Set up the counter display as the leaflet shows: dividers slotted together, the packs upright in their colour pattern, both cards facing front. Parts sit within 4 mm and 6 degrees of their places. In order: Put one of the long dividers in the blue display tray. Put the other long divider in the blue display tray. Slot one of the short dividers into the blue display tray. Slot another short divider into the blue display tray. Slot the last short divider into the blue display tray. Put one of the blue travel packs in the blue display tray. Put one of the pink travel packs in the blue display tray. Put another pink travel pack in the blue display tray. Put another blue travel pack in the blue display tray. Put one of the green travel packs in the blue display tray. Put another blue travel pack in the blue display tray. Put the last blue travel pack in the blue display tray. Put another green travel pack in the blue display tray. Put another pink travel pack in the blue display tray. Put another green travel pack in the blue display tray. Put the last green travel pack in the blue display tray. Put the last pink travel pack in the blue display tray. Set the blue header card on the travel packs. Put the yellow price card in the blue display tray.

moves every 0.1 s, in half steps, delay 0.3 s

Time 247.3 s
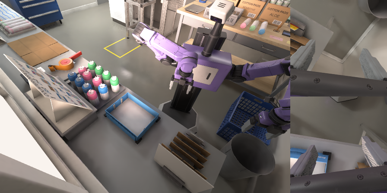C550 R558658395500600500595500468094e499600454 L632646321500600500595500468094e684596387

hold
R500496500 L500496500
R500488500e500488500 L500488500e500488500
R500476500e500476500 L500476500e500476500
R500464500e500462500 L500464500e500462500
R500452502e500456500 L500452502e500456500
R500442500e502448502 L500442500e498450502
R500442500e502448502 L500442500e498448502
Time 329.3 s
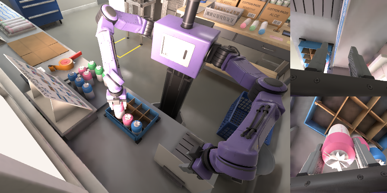C550 R470666364500600501600500508060e454576438 L543636286475595521436500423045e614591335

R500522500
R502508500500500500510
R500500500500500500507
hold
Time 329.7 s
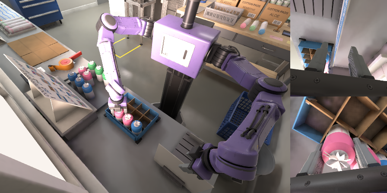C550 R470680364500600500600500509060e454583435 L543636286475595521436500423045e614591335

hold
R500492500
R500462500
R500426500e496466522
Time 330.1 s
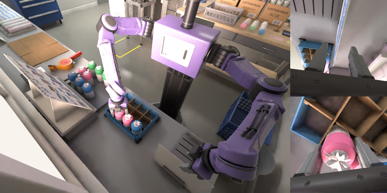C550 R470681364500600500600500509067e454584435 L543636286475595521436500423045e614591335

R498398504e496454532
R489392511500500500508e495452538
R461422533e482462553
R429462557e467482568
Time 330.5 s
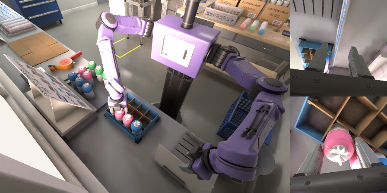C550 R470675364500600500600500509067e454580436 L543636286475595521436500423045e614591335

R408496573e456500579
R402508577e458510581 L498500502
R402512579e462514579
R406512577e468516578
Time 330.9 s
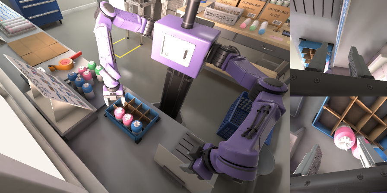C550 R466660367500600499600500509075e450573446 L543636286475594521436500423045e614591335

R406512577e472520578
R406512577e476524576
R404512577e480524573
R404512577e485526569
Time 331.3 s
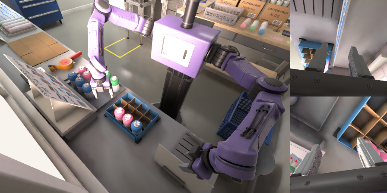C550 R447661382500600499600500509075e443575462 L543636286475595521436500423045e614591335

R404512575e489526565
R408510573e491530560
R421508562e494524546
R440508550
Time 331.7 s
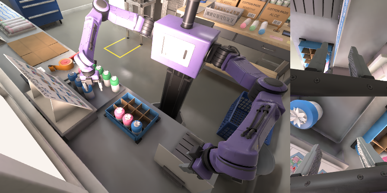C550 R427664398500600499600500509075e439580476 L543636286475595521436500423045e614591335

R466504529
hold
R498500502
hold
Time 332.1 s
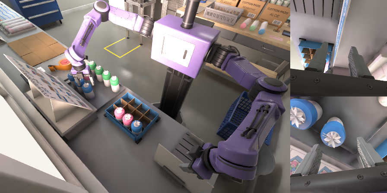C550 R412666410501600500600499509075e437585486 L543636286475595521436500423045e614591335

hold
R500526500
R500552498
R500568498
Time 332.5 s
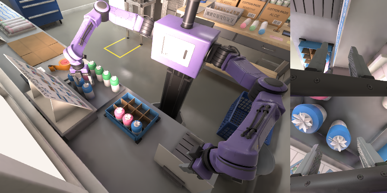C550 R410666412500600500600500509075e437585487 L543636286475595521436500423045e614591335

R500562498
R500548500
R500534502
R500518502
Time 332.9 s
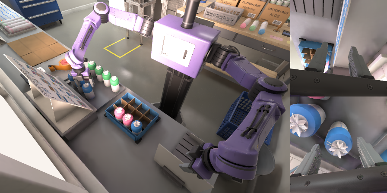C550 R410674412500600500600500509075e437587484 L543636286475595521436500423045e614591335

hold
hold
R500500500500500500481
hold
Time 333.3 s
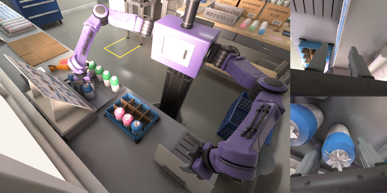C550 R410681412500600500600500509075e436589482 L543636286475595521436500423045e614591335

hold
hold
R500494500
R500462500500500500495e503492514
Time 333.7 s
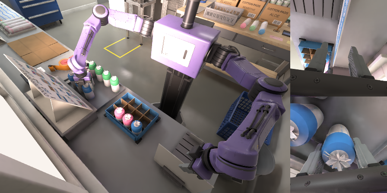C550 R410681412500600500600500509060e436589482 L543636286475595521436500423045e614591335

R504428496e506480523
R525410482e507472511
R551416462e509464491
R575438442e509462467
R588456430e510462451
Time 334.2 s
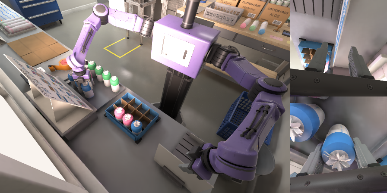C550 R410675411500600500600500509060e437588485 L543636286475595521436500423045e614591335

R594468425e513464441
R596470425e517464437
R596470427e519468433
R596470427e523470432
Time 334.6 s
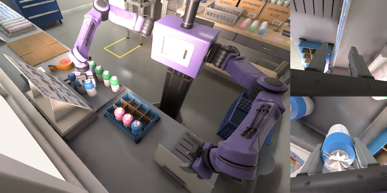C550 R422662402500600500600500509060e438581480 L543636286475595521436500423045e614591335

R596470427e528472428
R594470427e532474428
R581474438e529480440
R562480453
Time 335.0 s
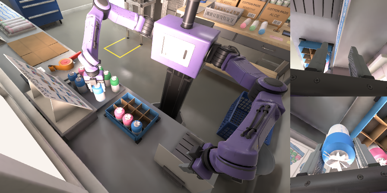C550 R440657388500600500600500509060e442574467 L543636286475595521436500423045e614591335

R534490473
R513496489
hold
hold
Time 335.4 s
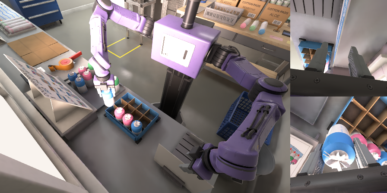C550 R455652376500600500600500509060e448570455 L543636286475595521436500423045e614591335

hold
R500532500
R500566500
R500594502e490540477
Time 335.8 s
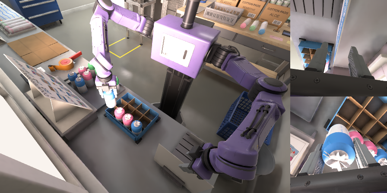C550 R457651375500600500600500509060e448570454 L543636286475595521436500423045e614591335

R500600500e490544477
R500600502e492546475
R500590502e494542477
R500566502e495532486
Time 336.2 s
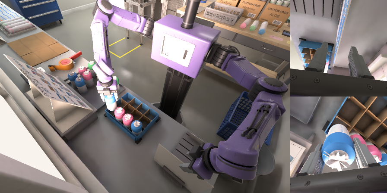C550 R457659375500600500600500509060e448574451 L543636286475595521436500423045e614591335

R500542500
R500520500
R500508500500500500510
R500500500500500500507
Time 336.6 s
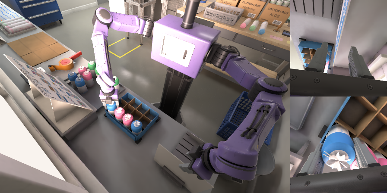C550 R457677375500600501600500509060e446582447 L543636286475595521436500423045e614591335

hold
hold
R500494500
R500464500
